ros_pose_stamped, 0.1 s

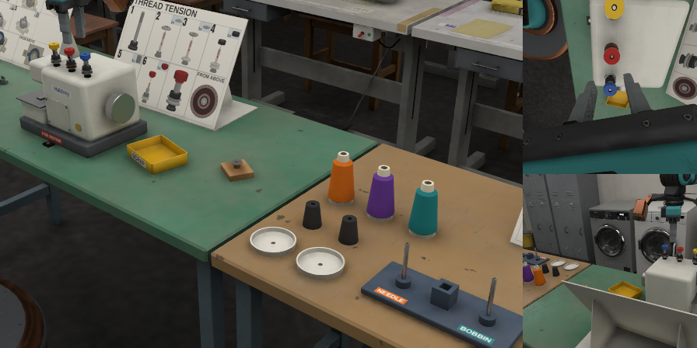R 444 -236 286, 0 -1 -100, 100 -3 0, 40. Camera -930 -1293 819, 81 34 -47, 39 -92 0
pose: {position: {x: 0.4437, y: -0.2359, z: 0.2859}, orientation: {x: 0.716, y: 0.698, z: -0.001, w: 0.003}}
gripper: {position: 0.0397}

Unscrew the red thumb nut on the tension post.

pose: {position: {x: 0.4532, y: -0.2097, z: 0.2769}, orientation: {x: 0.777, y: 0.629, z: 0.001, w: -0.002}}
